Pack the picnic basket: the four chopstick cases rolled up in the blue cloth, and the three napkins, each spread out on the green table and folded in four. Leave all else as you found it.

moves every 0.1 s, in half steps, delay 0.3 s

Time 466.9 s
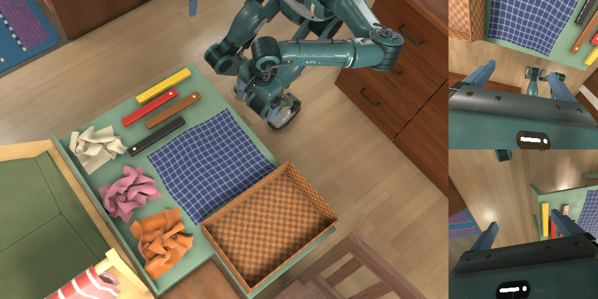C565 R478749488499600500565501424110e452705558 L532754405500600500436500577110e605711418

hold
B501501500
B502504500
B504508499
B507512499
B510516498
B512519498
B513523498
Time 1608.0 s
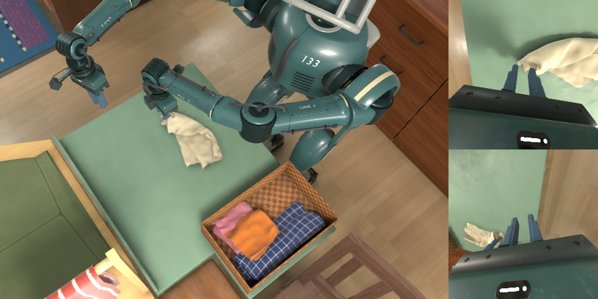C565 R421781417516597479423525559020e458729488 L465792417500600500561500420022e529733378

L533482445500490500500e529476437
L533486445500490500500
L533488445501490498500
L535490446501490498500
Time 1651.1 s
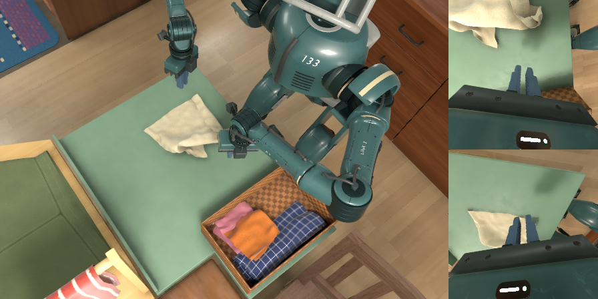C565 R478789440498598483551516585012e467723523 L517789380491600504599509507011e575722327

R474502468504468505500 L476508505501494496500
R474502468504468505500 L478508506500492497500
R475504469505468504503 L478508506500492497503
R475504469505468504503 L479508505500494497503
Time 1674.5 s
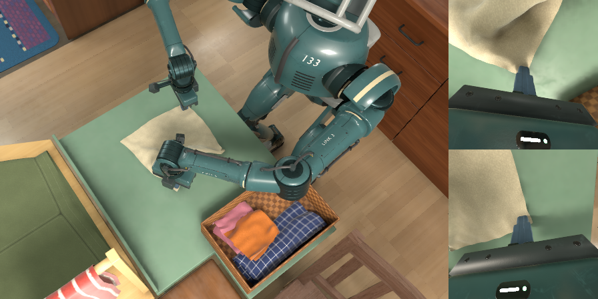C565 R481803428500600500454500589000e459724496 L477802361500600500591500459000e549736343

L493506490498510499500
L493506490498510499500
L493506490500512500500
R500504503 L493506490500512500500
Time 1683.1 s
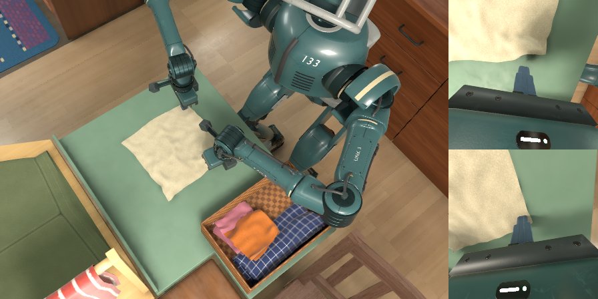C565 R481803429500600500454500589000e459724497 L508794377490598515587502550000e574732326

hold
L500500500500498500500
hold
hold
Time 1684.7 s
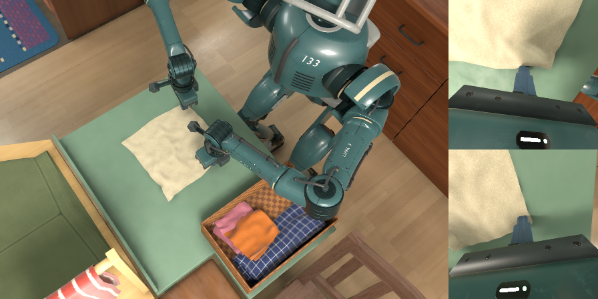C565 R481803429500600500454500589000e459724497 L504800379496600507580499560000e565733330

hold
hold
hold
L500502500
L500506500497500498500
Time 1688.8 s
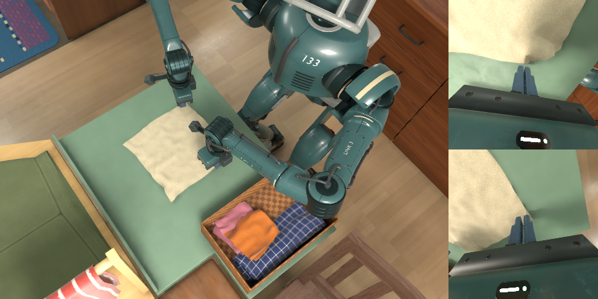C565 R479796428500600501473500596006e460722498 L507796376500600500580499560005e565729331

R476496485500536500500e502490484 L488496493498496499500
R476498485500536500505e501492486 L486498492500496500505
R477498483500534500500 L487498491
R477500483500534500504 L488500493500498500505
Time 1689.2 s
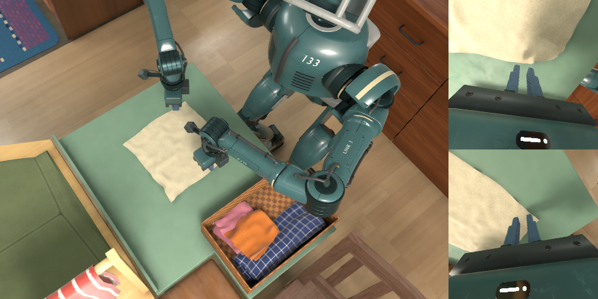C565 R474794425501600500500500600017e460721496 L504794374501600500579499561016e564729331

R477500483502536501500 L488500493
R479502485502536501505 L489502495500500500504
R479502485500536500500 L486502495
R479502485500536500504 L486502495499498502505
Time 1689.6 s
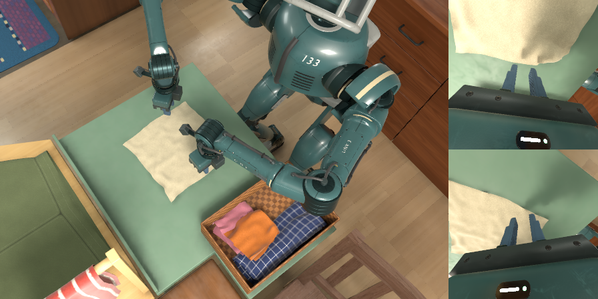C565 R469794421501600500527499596026e460720493 L501794372501600500577499563026e563729332

R477504483500536500500 L486502495
R479506482500534500505 L488504496500498500504
R480506483499530502500 L488504496
R483504485499528502504 L488502496500500500505
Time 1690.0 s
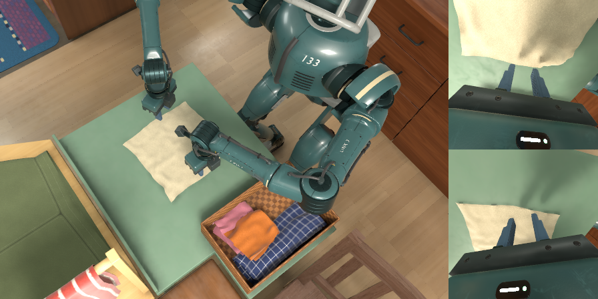C565 R465794418501600501552499585035e460720490 L498794371501600500577499564035e561729333

R487504491500520500500 L492502497
R492502494500512500500 L496502499
hold
hold
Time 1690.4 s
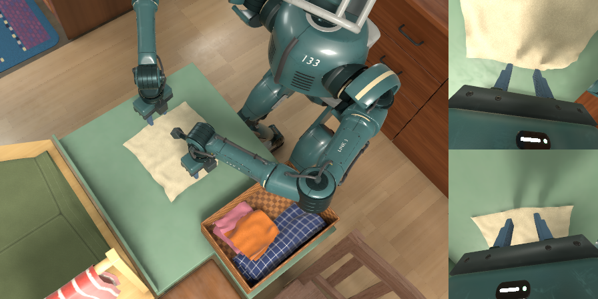C565 R460795414501600500571499571044e460721486 L496795370501600500577499564044e560730334

hold
R500502500 L503500502500500500497
L508500506500502500489
R500504500 L515500513
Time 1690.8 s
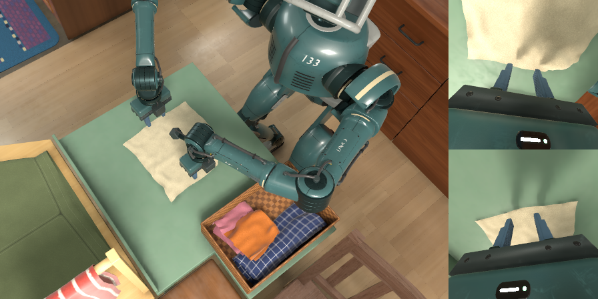C565 R460795413501600500575499567044e460721486 L495795370501600500577499564044e559730334

R500506500 L522498521500504500490e508490496
R500508500e502496494 L527498527500504500500e504488498
R501508498 L529498531500504500490
R500506497 L531500532502504501500
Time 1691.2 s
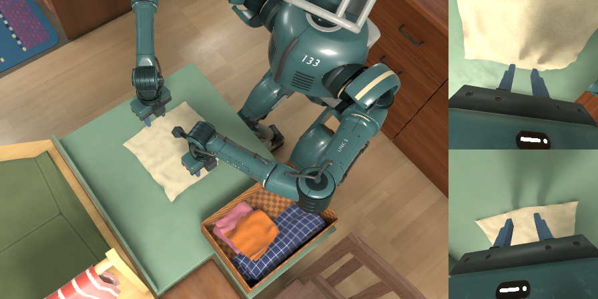C565 R459796413501600500574499567044e459721486 L497795372501600500577499564033e560730334

R500510497 L531500532502504501494
R501510498 L531502532
R501510498 L530504534
R501510498 L528510533
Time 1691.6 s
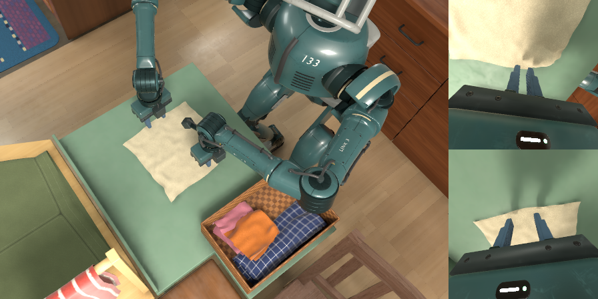C565 R460797413501600500574499567044e460721485 L503795378500600500579500561015e561729333

R501510498 L525516531501500498493
R501508498 L522518528
R500508500 L519518524e490502507
L514514518
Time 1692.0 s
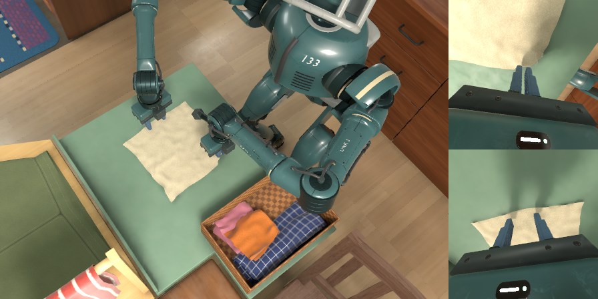C565 R460799412501600500574499567044e459722484 L509796386500600500580500560007e561729333

R501502498 L507508510
R501502498
hold
hold
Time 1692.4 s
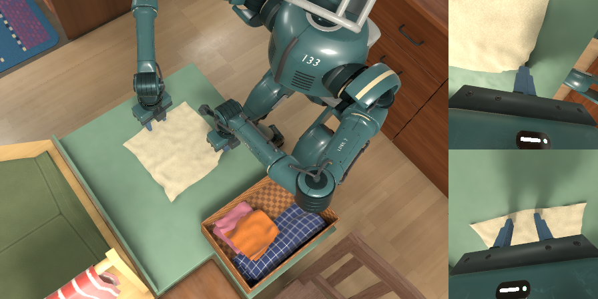C565 R460801412501600500574499567044e459722483 L513799391500600500580500560000e560730334

hold
R500504500 L500506500
R500508500 L500512500
R500510500 L500514500
R500510500 L500512500
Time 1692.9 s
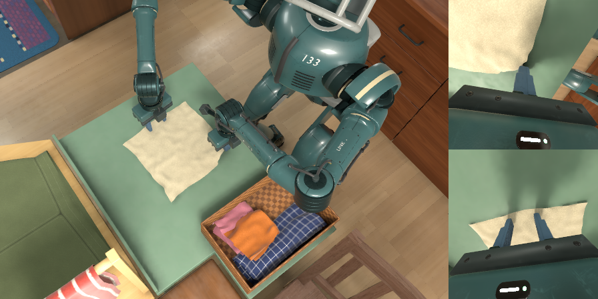C565 R460801412501600500574499567044e459722483 L514800391500600500580499560000e559730334

R500510500 L500512500
R500512500 L500514500
R500510500 L500512500
R500508500 L500510500
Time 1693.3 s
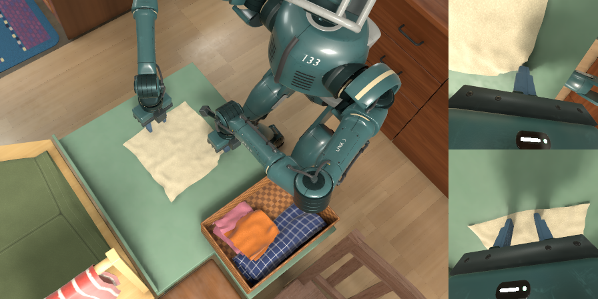C565 R460803412500600500575500567043e459723483 L513802391500600500580500560000e559731334

L500508500
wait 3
R500506500 L500506500
hold
hold
R500504500 L504506498
L506506495
L509504494
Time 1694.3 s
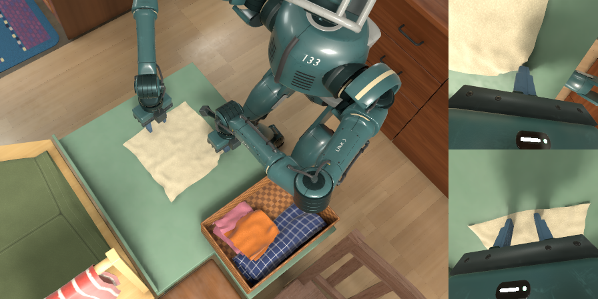C565 R460803412500600500575500567043e459723483 L513802391500600500580500560000e559732334

L510504493498500499500
L510506493
R502506501 L510506493
L510504493
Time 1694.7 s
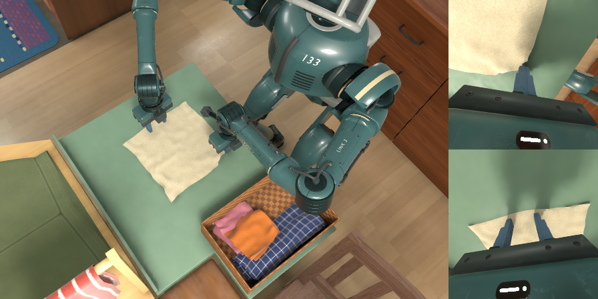C565 R460803412500600500575500567043e459723483 L515802391500600500580500560000e560732333

L510504493
L509506492
L509506492
L512506491
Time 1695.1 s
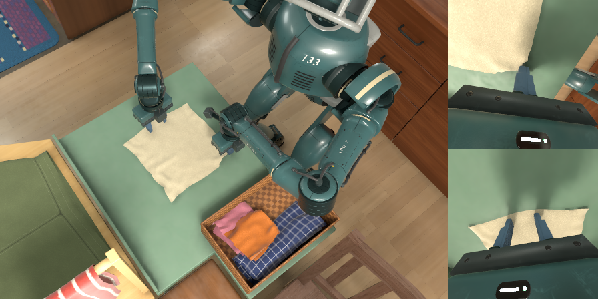C565 R460803412500600500575500567044e459723483 L516802389500600500580500560000e562731332

L512506491
L512506491
L510506493
L509506494
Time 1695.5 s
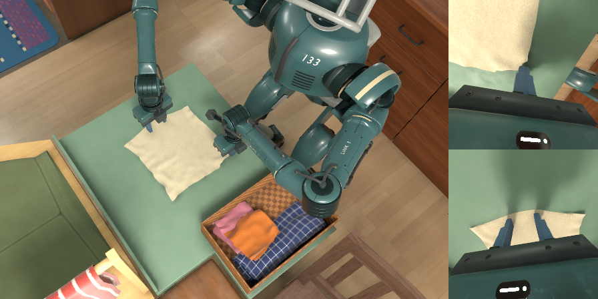C565 R460803412500600500575500567044e459723483 L518802388499600500580501560000e564731331

hold
R499506502 L505506496
hold
hold
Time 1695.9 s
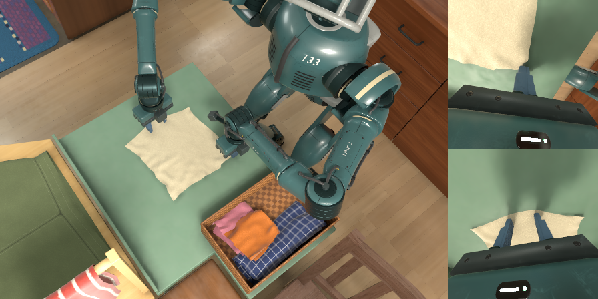C565 R460803412500600500575500567044e459723483 L519802387499600500580501560000e565731330

hold
L504500498
L503494500
L496480499500500497500
L490468497500500497510
L478470489501498498507
L467478478500496500512
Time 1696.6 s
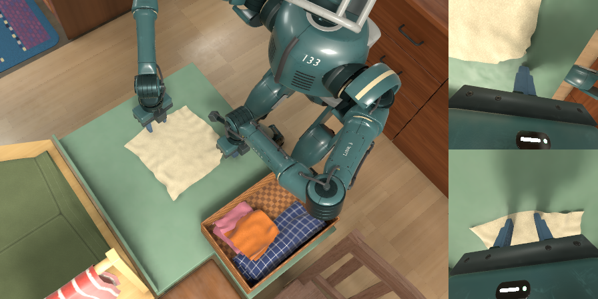C565 R460803412500600500575500567043e459723483 L520802387500600500580500560000e566731330

L460486470
L458492472500498500513
L458498472500496500500
R499504502 L457500471500496500508
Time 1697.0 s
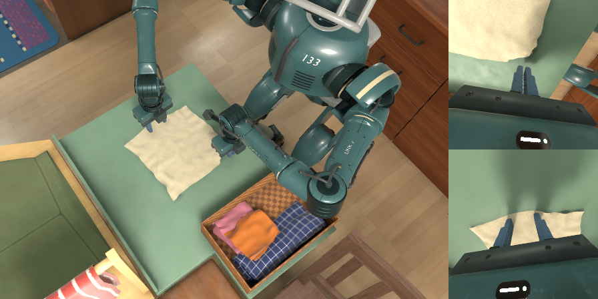C565 R460803412500600500574500567043e459723483 L515796384501600500579499561008e565729330

L457502471500496500500
R499506502 L457502471500496500508
L462504474
L467506478499498502506
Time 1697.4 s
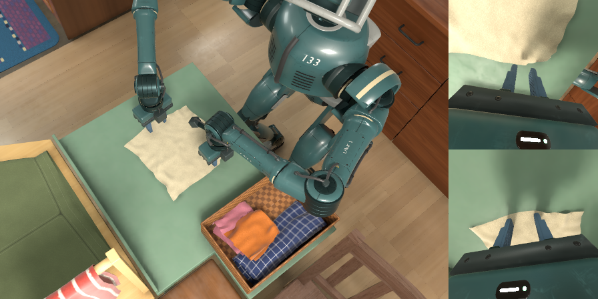C565 R460803412500600500574500567043e459723483 L506795378501600500578499563029e564729331

L476506485e488498509
L486504492500498500500
hold
L497500498
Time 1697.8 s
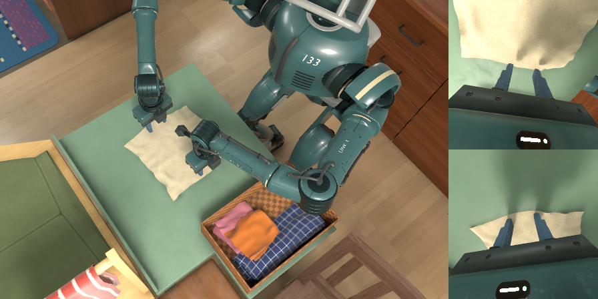C565 R460803412500600500574500567043e459723483 L498795372501600500576499565044e561731333

hold
hold
L500502500
L500506500
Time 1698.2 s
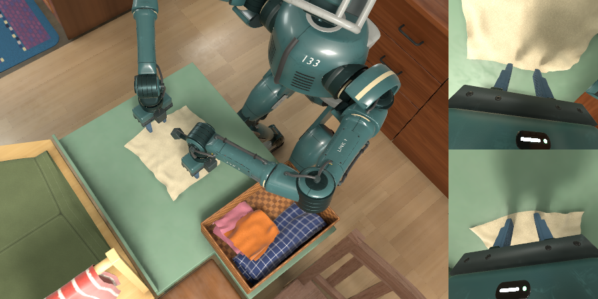C565 R460803412500600500574500567043e459724483 L496796371501600500576499566044e560730334

L497512500
L496518499
L496520499499500502500
L498518499
L500512500
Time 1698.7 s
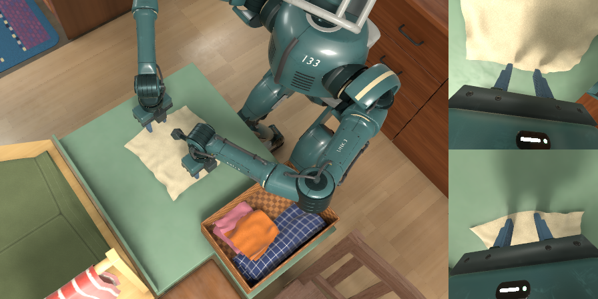C565 R460803412500600500574500567043e459724483 L496797371501600500575499566044e560731334

L498508499
hold
hold
hold
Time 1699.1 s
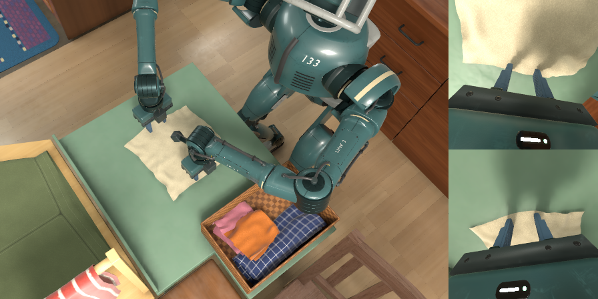C565 R460803412500600500574500567043e459724483 L496800371501600500576500566044e559733334

L499504502
L499510502
R502508501 L500516500
L500518500
L500520500
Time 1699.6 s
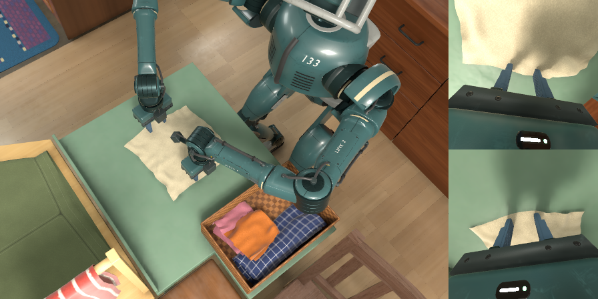C565 R460803412500600500574500567043e459724483 L496801371500600500576500566044e559733334

hold
R499510502 L500518500
R500512503 L500516500
L500512500
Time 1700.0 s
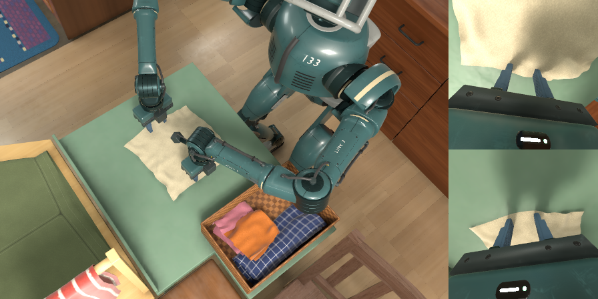C565 R460803412500600500575500567043e459724483 L495802371500600499575501566043e559734334

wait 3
R500512503503500500497 L500512500501500498497
hold
L503510500501500498497
R500512503501500498497 L503510500501500498490
L503512500
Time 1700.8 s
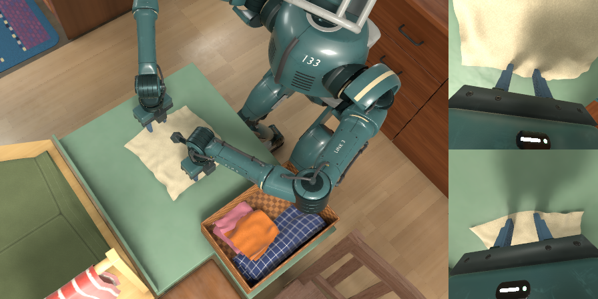C565 R460803412500600500575500567041e459724483 L495802371500600499575501566041e559734334

R500510503 L502512501501500498509
hold
hold
R499512502 L501512498
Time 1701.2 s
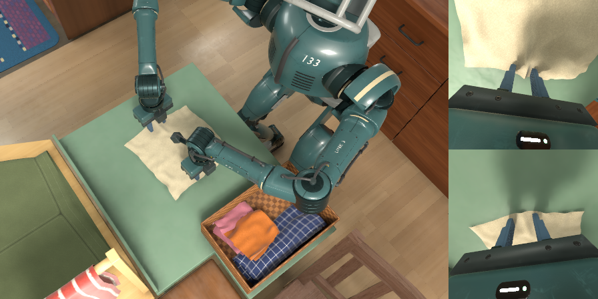C565 R460803412500600500575500567038e459724483 L495802371500600500575501566031e559734334

R499512502500500500503
R500512503500500500497 L501512498500500497497
R500512503501500498500
hold
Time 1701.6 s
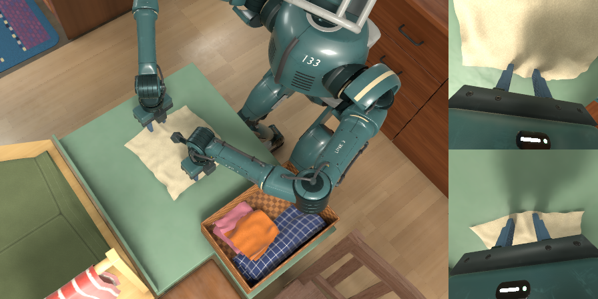C565 R460803412500600500575500567038e459724483 L495802371500600500575501566040e559734334

L503512500501500498497
R499510502
hold
R499512502501500498497 L503512500501500498497
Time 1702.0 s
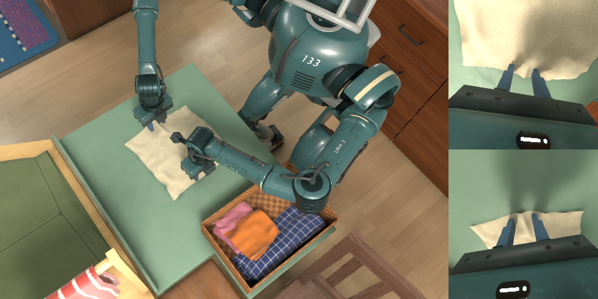C565 R460803412500600500575500567035e459724483 L495802371500600499575501566037e559734334

hold
hold
R500510503 L503514500
R500510503500500500496 L503514500500502497497
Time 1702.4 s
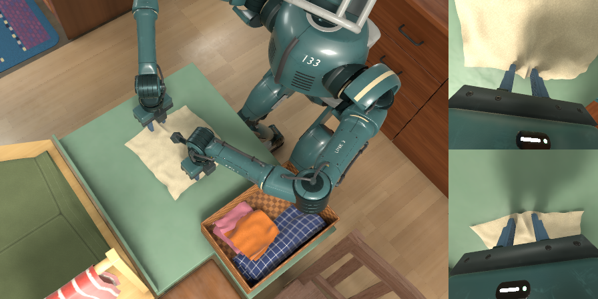C565 R460803412500600500575500567032e459724483 L495802371499600500575501566031e559734334

R500512503 L503512500
L503512500501500498497
hold
hold
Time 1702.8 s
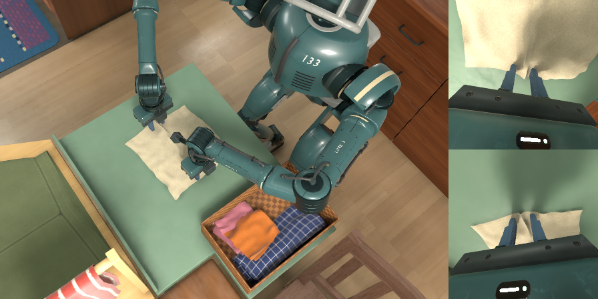C565 R460803412500600500575500567028e459724483 L495802371500600499575501566029e559734334

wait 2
L503514500
L503514500500500497503
L503512500
hold
L503512500501500498497
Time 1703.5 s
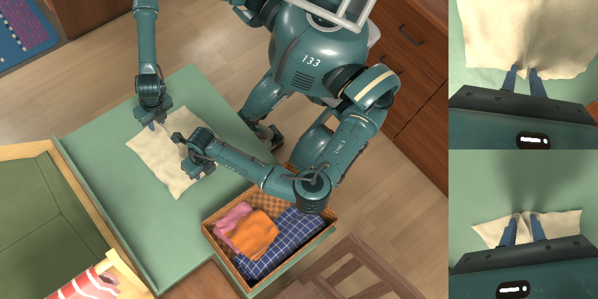C565 R460803412500600500575500566028e459724483 L495802371499600500575501566027e559734334

hold
hold
R499510502
hold
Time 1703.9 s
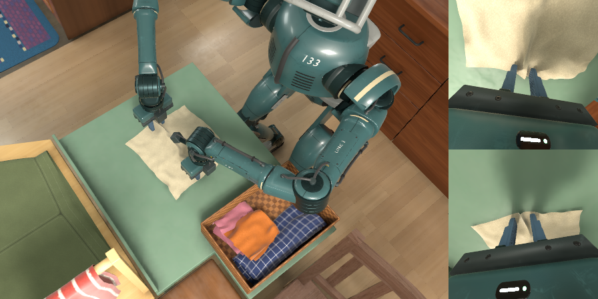C565 R460803412500600500575500566028e459724483 L495802371500600499575501566026e559734334

R499512502
L501514498501500498503
hold
L503512500
L503512500500500497497
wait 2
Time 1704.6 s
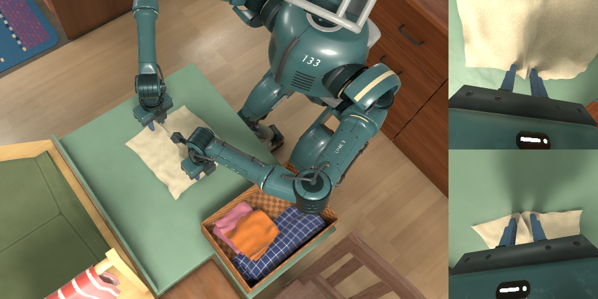C565 R460803412500600500575500566028e459724483 L495802371500600500575501566029e559734334

R499510502
hold
hold
R499512502 L503512500501500498503
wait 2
L501514498501500498497
hold
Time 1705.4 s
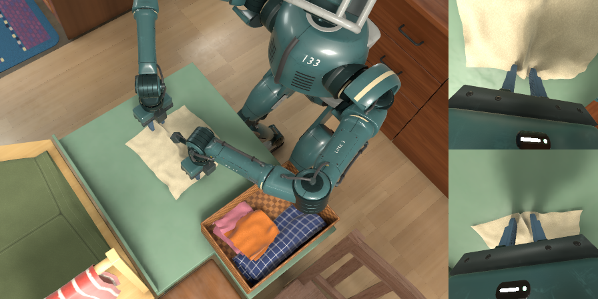C565 R460803412500600500575500566028e459724483 L495802371500600499575501566026e559734334

L503512500
hold
hold
R499510502
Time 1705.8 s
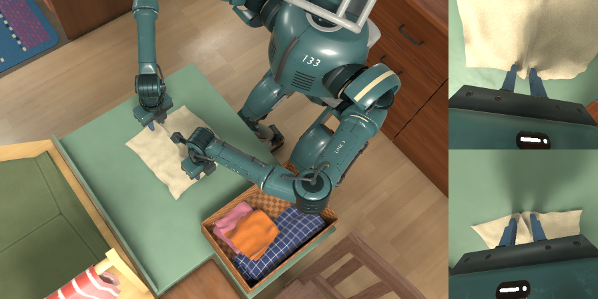C565 R460803412500600500575500566028e459724483 L495802371499600500575501566026e559734334

L503512500500500497503
hold
R499512502
L501512498501502498497
hold
L501514498501500498490
hold
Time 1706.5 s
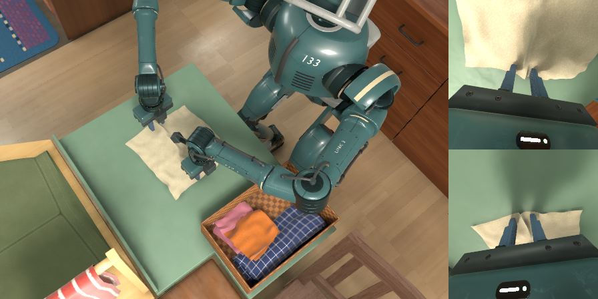C565 R460803412500600500575500566028e459724483 L495802371500600499575501566029e559734334

L503512500501500498509
hold
hold
R499510502
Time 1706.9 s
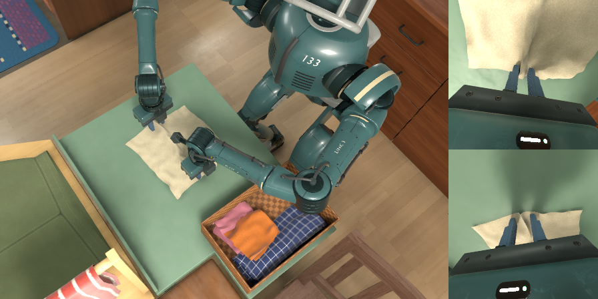C565 R460803412500600500575500566028e459724483 L495802371500600500575501566019e559735334

hold
R499512502
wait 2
R499512502501500498495 L501512498500500497497
hold
L503512500501500498497
hold
